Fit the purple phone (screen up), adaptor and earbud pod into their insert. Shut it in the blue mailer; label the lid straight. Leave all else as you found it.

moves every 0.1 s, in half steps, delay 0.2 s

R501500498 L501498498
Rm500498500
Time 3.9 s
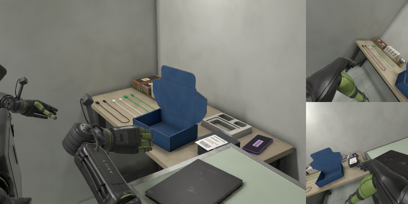C523 R483613465497557582600494508096t515488623i521606624m504606625r487607622l472604602e495621364 L395639569582556513526484405096t515512623i521394624m504394625r487393622l472396602e338670500

Ri498500500m500481499r500489501l500498501
Ri496500500m500456485r500458494l502476507
Ri495500500m502444462r502436467l506446496
Ri496500500m502457456r503447447l507438468
Rm502480467r502475452l504460454
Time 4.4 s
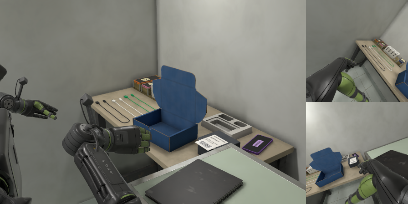C523 R483613465497557582600494508093t515488623i519606624m504586623r487592623l472599605e495621364 L395639569582556513526484405096t515512623i521394624m504394625r487393622l472396602e338670500

Rl502486464
R503498499m500498493
Rm500500495r500500498l501500497
Rr500500499l501500498 L504496500502502501500
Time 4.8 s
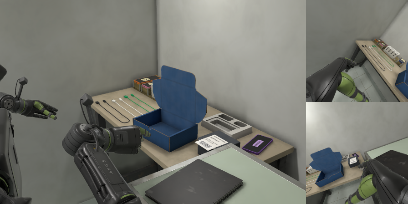C523 R483613465497557582600494508072t515488623i515605624m506544579r490540569l478538566e495621364 L395639569582556513526484405096t515512623i521394624m504394625r487393622l472396602e338670500

Rl501500498 L513492499505508504500
L529486497511520509500
Rl500500498 L547480496520534515500
L561474493529546518500e500478548
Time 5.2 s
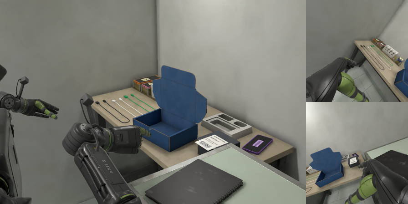C523 R483613465497557582600494508072t515488623i515605624m506543574r490540567l479538562e495621364 L396638569582557512524486404096t515512623i521394624m504394625r487393622l472396602e338670501

L574468489536556523500e502472559
Rl500501499 L582464484543564526500e502462568
L587464477549570529500
L586468470553572528500
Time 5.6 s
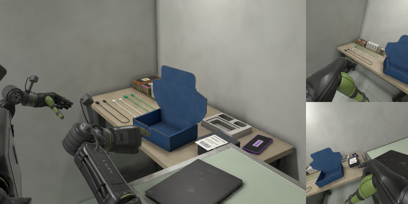C523 R483613465497557582600494508072t515488623i515605624m506544574r490540566l479538561e495621364 L409633567574567499492507401096t515512623i521394624m504394625r487393622l472396602e337665511

L583470465557572525500
L580474463556570523500
L573480465554568520500e511436563
L563484467551562519500e508436555
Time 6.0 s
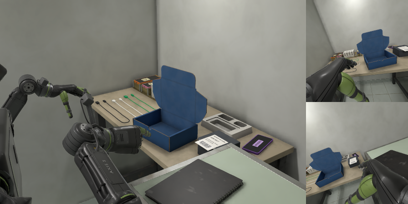C523 R483613465497557582600494508072t515488623i515605624m506544574r490540566l478539560e495621364 L426628561555583493440534428096t515512623i521394624m504394625r487393622l472396602e338653527

L553488470544554514500e512440546
L544490472537546511500
L533494477531536508500
L524494484522526505500
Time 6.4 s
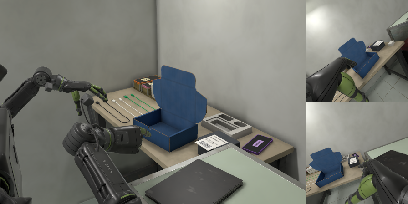C523 R483613465497557582600494508072t515488623i515605624m506544574r490540566l478539560e495621364 L441625554540591505410541484096t515512623i521394624m504394625r487393622l472396602e341639539

L515496491514516503500
L506498496506508500500
hold
hold
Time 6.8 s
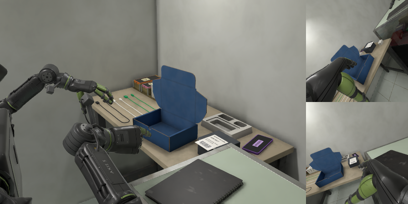C523 R483613465497557582600494508072t515488623i515605624m506544574r490540566l478539560e495621364 L445624552538592512407537506096t515512623i521394624m504394625r487393622l472396602e343632544

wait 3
L500496496
hold
hold
L501496498
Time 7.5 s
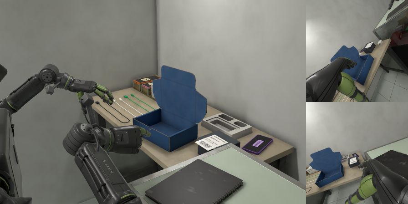C523 R483613465497557582600494508072t515488623i515605624m506544574r490540566l478539560e495621364 L445624551539592512408538506096t515512623i521394624m504394625r487393622l472396602e343632544

hold
Rt500502501i500496501
R510492497498502499500t500505501i500491501
R524484495494502500500
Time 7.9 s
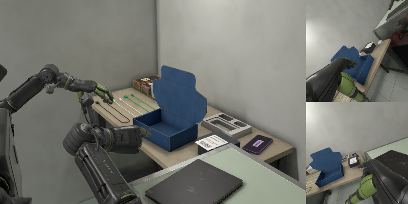C523 R483613465497557582600494508072t515488623i515605624m506544574r490540566l478539560e495621364 L445624551539592512408538506096t515512623i521394624m504394625r487393622l472396602e343632544

R545476490484504498500t500507501
R567474484473506498500
R579484472460506497500
R579498459453504494500
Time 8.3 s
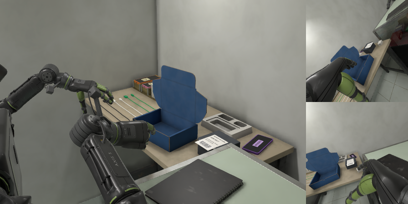C523 R490610464500564577600493506061t515494624i516596625m506544574r490540566l478539560e495617364 L445624551539592512408538506096t515512623i521394624m504394625r487393622l472396602e343632544

R574508450454506492500
R569514442457512489500t500500499e499464482 L499498497
R565516436465518486500e495474474
R562518432476524484500e494490474
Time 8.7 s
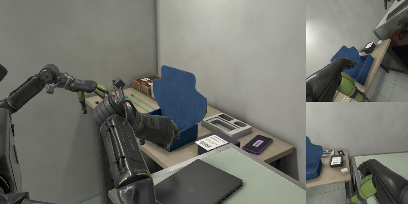C523 R507611454507585552599490504058t515497625i515596625m506544574r490540566l478539560e496607361 L445624551539592512408538506096t515512623i521394624m504394625r487393622l472396602e343632544

R561522430487530484500e492504467
R561522430494534483500e491508464
R558524431497532486500
R554522436500528489500
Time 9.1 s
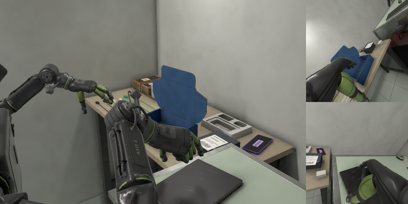C523 R522615439525590535597478487058t515497625i515596625m506544574r490540566l478539560e494604355 L445624551539592512408538506096t515512623i521394624m504394625r487393622l472396602e343632544

R545516447500518494500
R533512462499508497500
R518506477499504497500
R506502490
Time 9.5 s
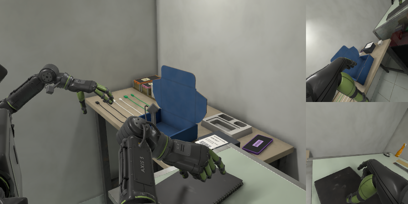C523 R533620427536589529592472471058t515497625i515596625m506544574r490540566l478539560e492607347 L445624551539592512408538506096t515512623i521394624m504394625r487393622l472396602e343632544

hold
hold
hold
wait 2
R499496497
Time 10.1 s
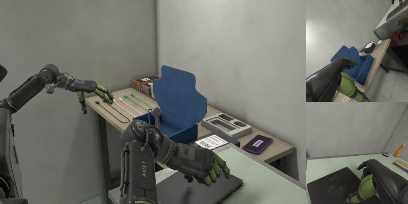C523 R535621425538588528591471470058t515497625i515596625m506544574r490540566l478539560e491608345 L445624551539592512408538506096t515512623i521394624m504394625r487393622l472396602e343632544

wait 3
L499496497
R501490498e499486497 L499490497e498488499
R501478498e499474497 L501476498e498476499
R499464497e500464500 L501464498e498464499
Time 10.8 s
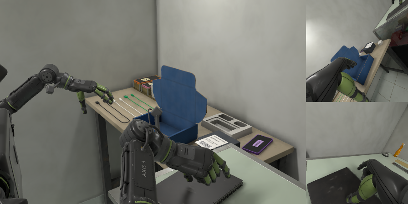C523 R535620425537588528591471470058t515497625i515596625m506544574r490540566l478539560e491608345 L445624551538592512408538506096t515512623i521394624m504394625r487393622l472396602e343632544

R499456497e500458500 L499456497e500458500
R499446497e501452503 L499446497e501452503
R499446497e501454503 L499446497e503452503
R499454497e500458500 L499454497e501456503
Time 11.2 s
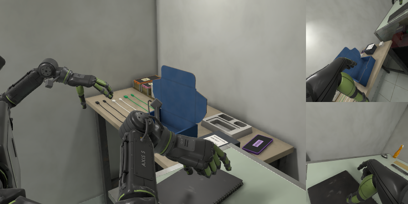C523 R535615425537588528591471470058t515497625i515596625m506544574r490540566l478539560e491601345 L445618551539592512408538506096t515512623i521394624m504394625r487393622l472396602e343625544

R501462498e500462500 L501460498e500462500
R499462497e500462500 L501458498e500462500
R498458499e500460500 L499456497e500460500
R499458497e500460500 L499458497e500460500
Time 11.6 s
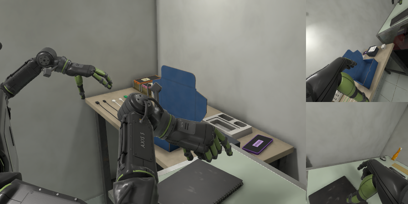C523 R535603425538588528591471470058t515497625i515596625m506544574r490540566l478539560e491591345 L445607551538592512408538506096t515512623i521394624m504394625r487393622l472396602e343615545

R499458497e500460500 L499458497e500460500
R499460497e500460500 L499458497e498460499
R499460497e500460500 L499458497e498460499
R499458497e500460500 L499458497e500460500
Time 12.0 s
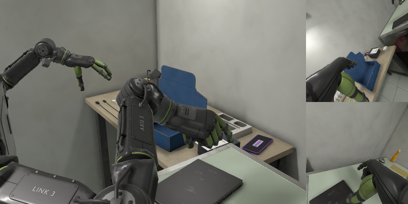C523 R535594425538588528591471470058t515497625i515596625m506544574r490540566l478539560e491582345 L446598551538592512408538506096t515512623i521394624m504394625r487393622l472396602e343606545

R499460497e500462500 L499460497e500462500
R499462497e500464500 L497462497e499464497
R497470497e499464497 L497468497e496468494
R497482497e499476497 L499480497e495478496
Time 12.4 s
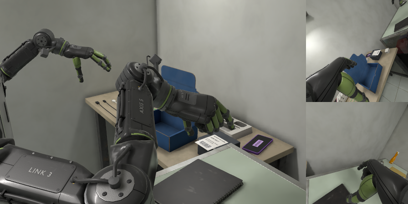C523 R535586425537588528591471470058t515497625i515596625m506544574r490540566l478539560e491574345 L446589551538592512408538506096t515512623i521394624m504394625r487393622l472396602e343597545

hold
R499498497
L496496498
hold
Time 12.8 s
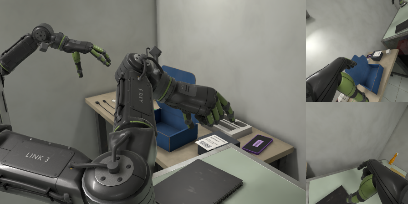C523 R535582425537588528591471470058t515497625i515596625m506544574r490540566l478539560e491569345 L446585551538592512408538506096t515512623i521394624m504394625r487393622l472396602e343593544

hold
B502503500
B507513500
L500498500 B514527500
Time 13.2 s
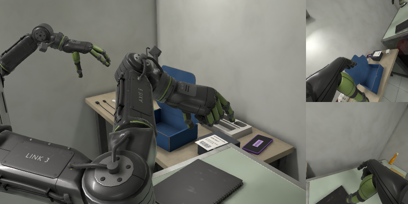C523 R535582425537588528591471470058t515497625i515596625m506544574r490540566l478539560e491569345 L445585551538592512408538506096t515512623i521394624m504394625r487393622l472396602e343593544

B520538500
B523544500
B522544500
B519537499
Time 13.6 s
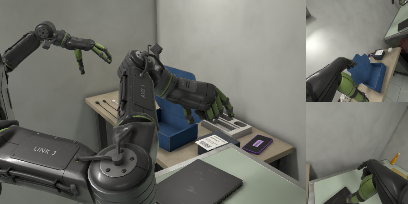C523 R536582434538588529591471470058t515497625i515596625m506544574r490540566l478539560e492569356 L447584561539591512408538506096t515512623i521394624m504394625r487393622l472396602e344593555

B512524499
B506509501
B507504508
B516508519
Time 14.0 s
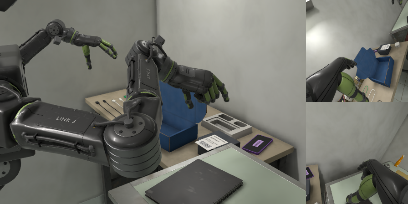C523 R539582456537589527591471470058t515497625i515596625m506544574r490540566l478539560e493569373 L449586583538592511408538506096t515512623i521394624m504394625r487393622l472396602e346593573

B527516532
B537524543
B545530552
B551534557
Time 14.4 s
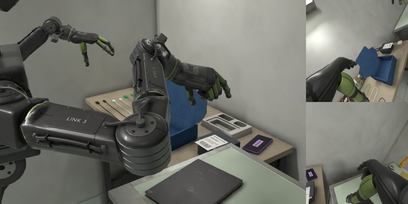C523 R541581460537588530592471473058t515497625i515596625m506544574r490540566l478539560e502569385 L446583583538591514408538503096t515512623i521394624m504394625r487393622l472396602e344593577

B552535559
B551534558
B547531555
B541527549
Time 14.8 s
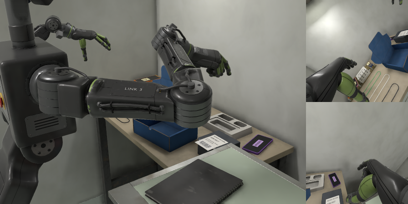C523 R551582508531589535595471489058t515497625i515596625m506544574r490540566l478539560e526569426 L439586614535592519408538488096t515512623i521394624m504394625r487393622l472396602e338593588

B534522540
B525516529
B514509516
hold
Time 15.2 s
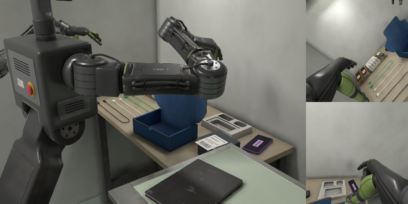C523 R553582556525589539596471505058t515497625i515596625m506544574r490540566l478539560e541569464 L424586641532592524412538472096t515512623i521394624m504394625r487393622l472396602e331593597

hold
hold
hold
hold
